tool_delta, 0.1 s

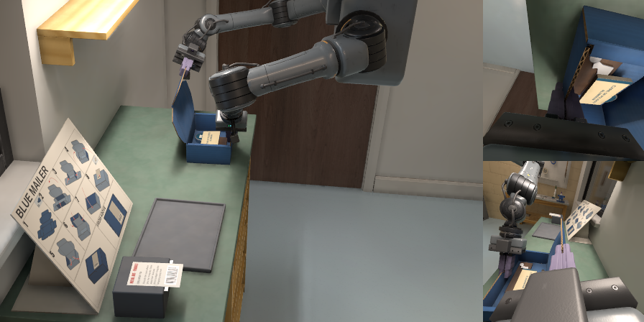R -158 767 1823, -9 8 -99, -93 -37 5, 2. L 0 950 1731, 3 87 50, -100 0 5, 7. Base. Camera 993, 2 51 86, 100 -3 0

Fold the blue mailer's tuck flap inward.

R493491500497500461498 L500500500500500500493 B500500500
